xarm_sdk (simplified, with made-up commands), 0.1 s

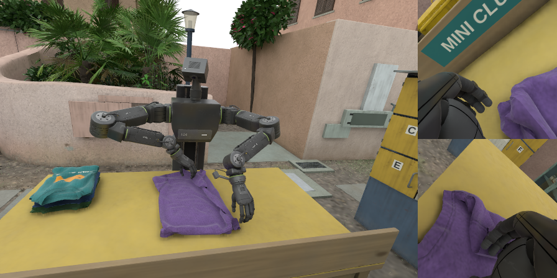R 297 -46 809, 1 2 -100, 25 97 2, 36, tips 13 15 104, 18 64 105, 4 63 105, -10 64 102, -23 65 92. L 637 107 822, 2 0 -100, -99 -17 -2, 49, tips 13 -8 105, 18 -70 105, 3 -70 105, -11 -70 102, -23 -72 92. Base. Camera 1220 -166 1329, -92 22 -32, 21 98 7
right.set_servo_cartesian([297.4, -45.7, 809.3, 178.8, 0.0, 165.3])
right.set_gripper_position(376)
right.move_thumb(12.7, 15.2, 104.2)
right.move_index(17.7, 63.5, 105.0)
right.move_middle(3.5, 63.4, 105.3)
right.move_ring(-10.5, 63.9, 102.1)
right.move_little(-23.3, 65.0, 91.8)
left.set_servo_cartesian([636.8, 107.3, 821.8, -178.9, -0.2, -80.3])
left.set_gripper_position(517)
left.move_thumb(12.7, -8.2, 104.8)
left.move_index(17.6, -69.7, 105.2)
left.move_middle(3.3, -69.9, 105.0)
left.move_ring(-10.8, -69.9, 101.8)
left.move_little(-23.4, -71.7, 91.5)
base.move(0.0, 0.0, 0.0)

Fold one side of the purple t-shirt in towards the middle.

right.set_servo_cartesian([293.6, -44.9, 810.6, 178.7, -0.2, 165.8])
right.move_thumb(12.6, 15.1, 104.1)
right.move_index(17.7, 64.1, 105.1)
right.move_middle(3.4, 64.1, 105.3)
right.move_ring(-10.5, 63.1, 102.3)
left.set_servo_cartesian([633.0, 110.8, 822.1, -179.0, -0.2, -79.8])
left.set_gripper_position(516)
left.move_thumb(12.8, -8.3, 104.8)
left.move_index(17.5, -69.6, 105.3)
left.move_middle(3.4, -70.2, 104.8)
left.move_little(-23.8, -71.1, 92.1)
base.move(-0.1, -0.1, 0.0)
